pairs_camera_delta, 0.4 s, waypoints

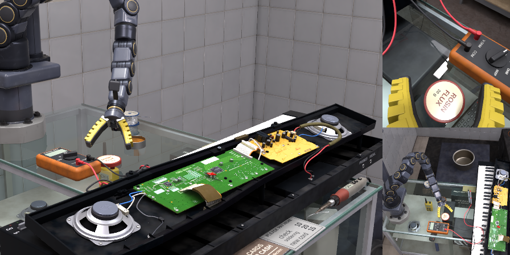R -195 36 1514, -9 80 -60, -100 -5 8, 68. Camera 557, 2 -95 -31

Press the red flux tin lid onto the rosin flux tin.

position x=-1 y=+34 z=+12 rotation rx=-0.1 ry=+0.1 rz=+0.2 grip=-4
